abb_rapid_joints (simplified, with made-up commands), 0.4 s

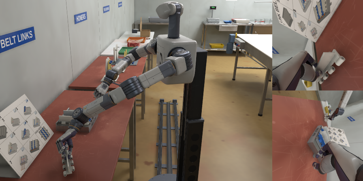R joints 39 65 -69 109 49 -23 -29, 524 -248 80, 51 -13 -85, 31 95 4, 7, tips 15 31 124, 15 63 126, 6 43 74, -10 40 66, -22 40 59. L joints 75 23 -117 45 42 -56 54, 725 386 57, -10 62 -78, -99 -16 0, 0, tips 15 -35 125, 17 -51 125, 7 -44 64, -10 -41 58, -22 -41 53. Torso joints 878. Base. Camera 610 1558 848, -19 -91 -36, -98 20 0
T_ROB_R: MoveAbsJ [38.6,64.9,-69.1,108.9,49.0,-23.4,-28.6], v10, fine, tool0;
T_ROB_R: g_MoveTo 6.7;
T_ROB_R: Set_thumb [14.8,31.3,124.4];
T_ROB_R: Set_index [15.2,62.5,125.6];
T_ROB_R: Set_middle [5.9,43.4,74.0];
T_ROB_R: Set_ring [-10.2,40.4,65.7];
T_ROB_R: Set_little [-21.8,39.6,59.2];
T_ROB_L: MoveAbsJ [75.1,22.7,-117.1,44.5,41.7,-55.6,53.9], v10, fine, tool0;
T_ROB_L: g_MoveTo 0.0;
T_ROB_L: Set_thumb [14.8,-35.2,124.8];
T_ROB_L: Set_index [16.6,-51.4,125.5];
T_ROB_L: Set_middle [6.7,-44.1,64.2];
T_ROB_L: Set_ring [-9.8,-41.1,58.0];
T_ROB_L: Set_little [-21.6,-40.8,52.5];
Set_torso [878.4];
Set_base [0.0,0.0,0.0];

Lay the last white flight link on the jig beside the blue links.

T_ROB_R: MoveAbsJ [39.2,78.0,-77.3,110.0,62.1,-10.6,-42.5], v300, fine, tool0;
T_ROB_R: Set_thumb [14.8,30.7,124.4];
T_ROB_R: Set_index [15.1,62.8,125.6];
T_ROB_R: Set_middle [5.7,43.4,73.8];
T_ROB_R: Set_ring [-10.3,40.4,65.5];
T_ROB_R: Set_little [-21.6,39.6,59.2];
T_ROB_L: MoveAbsJ [85.3,29.7,-116.4,61.7,42.2,-62.9,51.4], v300, fine, tool0;
T_ROB_L: Set_thumb [15.6,-45.2,122.0];
T_ROB_L: Set_index [17.1,-47.6,123.5];
T_ROB_L: Set_middle [6.7,-44.1,64.1];
T_ROB_L: Set_ring [-9.9,-41.2,58.0];
T_ROB_L: Set_little [-21.4,-41.3,52.4];
Set_base [-0.1,-0.1,0.0];
